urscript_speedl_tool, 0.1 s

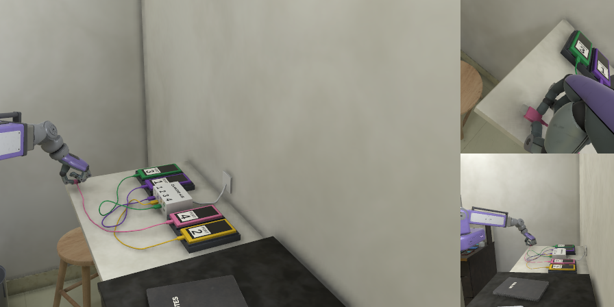R -520 765 1462, -12 99 -7, 87 14 47, 0, tips 17 35 104, 19 61 102, 7 33 70, -8 28 64, -17 31 57. Base. Camera 781, 1 39 92, 100 -3 0

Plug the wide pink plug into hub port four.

speedl(in_tool([-0.102, 0.033, -0.068, 0.00, 0.05, 0.39]), a=5)
rq_move(255)
set_thumb([0.000, 0.000, 0.000])
set_index([0.000, 0.000, 0.000])
set_middle([0.000, 0.000, 0.000])
set_ring([0.000, 0.000, 0.000])
set_little([0.000, 0.000, 0.000])
set_base([0.000, 0.000, 0.00])
